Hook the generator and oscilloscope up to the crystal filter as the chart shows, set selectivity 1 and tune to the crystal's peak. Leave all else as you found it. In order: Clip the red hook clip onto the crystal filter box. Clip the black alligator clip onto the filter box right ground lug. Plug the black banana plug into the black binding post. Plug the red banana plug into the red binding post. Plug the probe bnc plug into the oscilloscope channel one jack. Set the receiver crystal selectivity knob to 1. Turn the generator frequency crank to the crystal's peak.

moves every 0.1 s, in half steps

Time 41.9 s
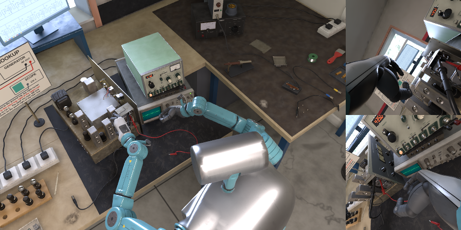C553 R468796466416533457480555581017t517525607i517569608m506544574e577796445 L415781446440564548526572435011t517472606i518435607m506457574e436785339

R533464513547468488500 L475492410497498464500
R533466513547468486500 L472492394497500456500e453494413
R533466511547468486500 L467494388496500454500e454486405
R533466511547468486500 L467492388496500454500e460482403
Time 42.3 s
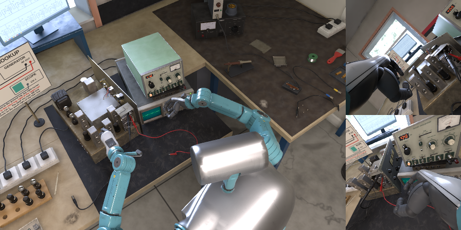C553 R475790469431556455464527589017t517525607i517569608m506544574e583787451 L410780424463581546546559434011t517472606i518435607m506457574e427784321

R535466511547468486500 L469492388496500454500
R535466511547468488500 L469494388494500454500
R533466511547468488500 L467494388494500454500
R533466509547468486500 L467494388496500452500
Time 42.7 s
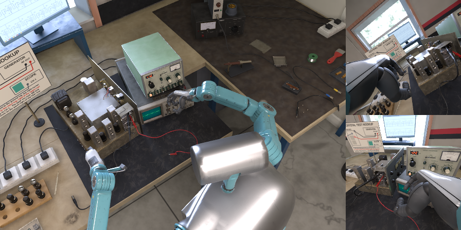C553 R483783472447577464445501583017t517525607i517569608m506544574e588778455 L405779400491590544563539432011t517472606i518435607m506457574e421780300

R533466509547468486500 L467494388496500452500
R531472508543472489500 L470494400497500458500
R525480506533478491500 L476494424497500468500
R514486505520486494500 L486496453496500480500
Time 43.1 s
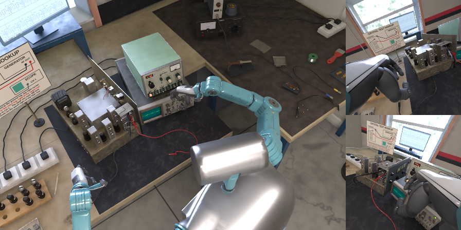C553 R489779473458588478431484570017t517525607i517569608m506544574e592772457 L400778382514590542570521432011t517472606i518435607m506457574e421773281

R506494504508494497500 L494500478497500490500
hold
L498500500
hold
B500497500
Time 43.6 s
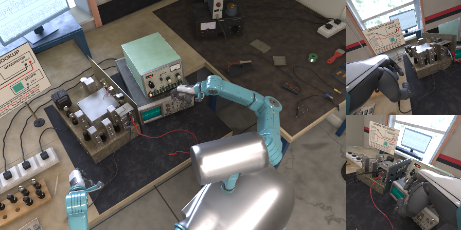C553 R490778474460589480429483568017t517525607i517569608m506544574e593771457 L400778379518589541571517432011t517472606i518435607m506457574e422772278

B499489500
B497478500
B495466499
B493456499
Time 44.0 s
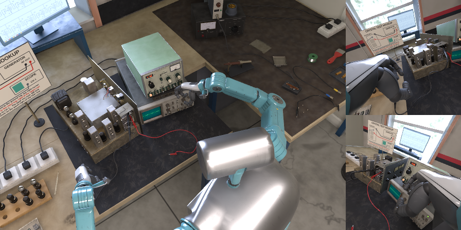C553 R497778479460589480429483568017t517525607i517569608m506544574e600771463 L407778385518589541571517432011t517472606i518435607m506457574e429772284

B493448499
B492443499
B492440498
B491438498
